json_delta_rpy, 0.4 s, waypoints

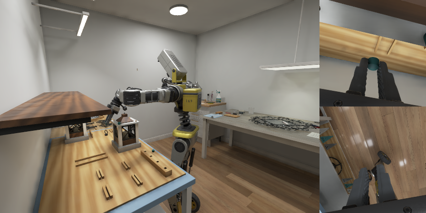R 330 -349 291, 0 0 -100, -56 -83 0, 14. L 404 428 222, 25 43 -86, -87 50 0, 17. Base. Camera -348 1115 486, 45 -88 -17, -89 -45 -1

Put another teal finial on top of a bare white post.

{"right": {"position": {"x": -0.1, "y": -0.1, "z": -0.6}, "rotation": {"roll": 0.1, "pitch": 0.0, "yaw": 0.0}}, "left": {"position": {"x": 26.5, "y": -81.5, "z": 31.4}, "rotation": {"roll": -0.1, "pitch": 0.2, "yaw": -0.1}, "grip": 0.00}}
